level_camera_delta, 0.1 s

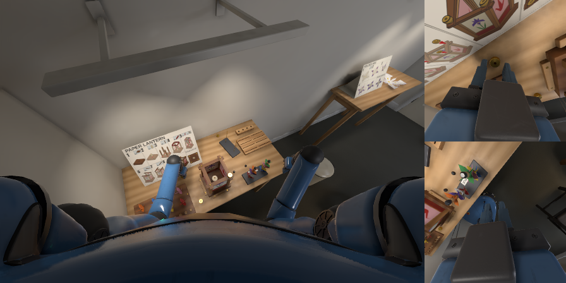R 393 708 269, 6 99 9, 98 -3 -22, 18. L -207 931 320, 0 100 0, 95 0 -30, 36. Base. Camera 965, 0 84 54, 100 0 0

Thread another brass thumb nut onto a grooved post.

R500500500 L500517499 B500500500
